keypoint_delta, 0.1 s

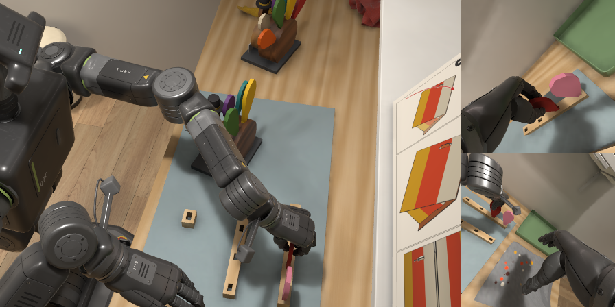R -110 781 324, 0 100 0, 98 0 -19, 96, tips 15 -12 123, 21 106 124, 4 106 125, -13 107 122, -28 104 102. L 131 960 506, 3 99 16, -98 0 19, 6, tips 15 -36 125, 22 -57 125, 4 -58 126, -10 -40 66, -21 -39 60. Base. Camera 1073, 0 78 62, 100 0 0

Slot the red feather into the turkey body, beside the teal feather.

R500500500 L500495500506500498494500500t500495499i500502499m500502499r500500500l500500501 B500500500
